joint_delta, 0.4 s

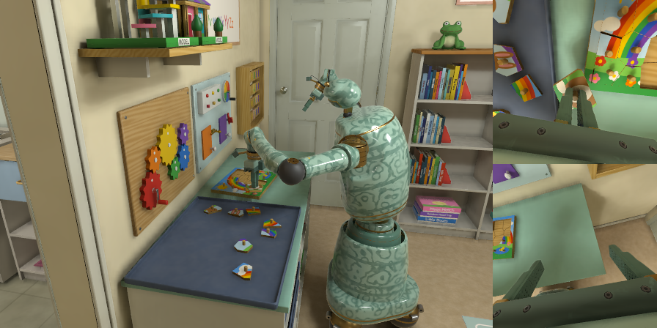R joints 100 96 -23 131 157 -132 88, 391 -397 298, 56 0 -83, 1 -100 0, 110. L joints 107 53 -77 109 136 -126 87, 535 260 81, 0 1 -100, -23 -97 -1, 9. Torso joints 130. Base. Camera 214 1615 686, 24 -91 -34, -97 -25 -1

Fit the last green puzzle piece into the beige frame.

L543426446485491547706491 B500500500
